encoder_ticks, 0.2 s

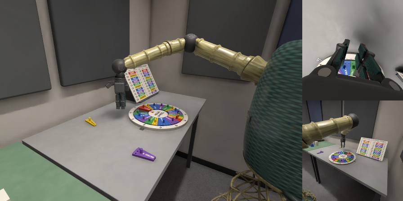R joints 111 23 57 83 -65 -71 25, 848 -71 77, -2 0 -100, 41 -91 -1, 28. Torso joints 561. Camera 353 645 417, 36 -87 -33, -92 -40 5
3316,2313,2700,2994,1304,1242,2337,28,561

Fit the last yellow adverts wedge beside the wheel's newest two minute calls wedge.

3307,2256,2684,2911,1340,1245,2541,28,560
